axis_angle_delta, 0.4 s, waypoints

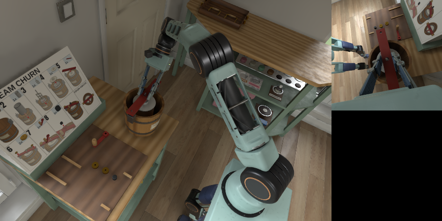R 527 -198 1031, -1 53 -85, 100 1 0, 33. Base. Camera 239 382 1749, 19 -59 -78, -86 -48 16

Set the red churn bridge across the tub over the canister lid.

position: 0.2 -0.1 -0.9; rotation: -0.29 -0.72 -0.63 0.1; gripper: 2.0
base: 0.0 0.0 0.0
